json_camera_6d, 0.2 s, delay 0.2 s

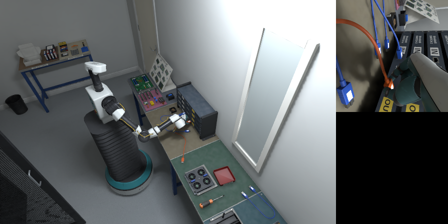R 182 93 2009, 68 26 68, -40 -65 65, 5, tips 16 33 124, 15 62 126, 7 45 63, -10 42 56, -22 42 51. Base. Camera 1564, -6 -71 -70
{"arm": {"position": [0.182, 0.093, 2.009], "rotation": [-0.614, 0.712, 0.340, -0.398, -0.651, 0.646], "gripper": 0.005, "thumb": [0.016, 0.033, 0.124], "index": [0.015, 0.062, 0.126], "middle": [0.007, 0.045, 0.063], "ring": [-0.010, 0.042, 0.056], "little": [-0.022, 0.042, 0.051]}, "base": [0.000, 0.000, 0.000]}

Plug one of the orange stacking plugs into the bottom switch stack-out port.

{"arm": {"position": [0.197, 0.087, 2.010], "rotation": [-0.609, 0.714, 0.345, -0.395, -0.651, 0.648], "gripper": 0.000, "thumb": [0.019, 0.065, 0.109], "index": [0.022, 0.027, 0.109], "middle": [0.007, 0.045, 0.062], "ring": [-0.011, 0.043, 0.056], "little": [-0.022, 0.042, 0.051]}, "base": [0.000, 0.000, 0.000]}
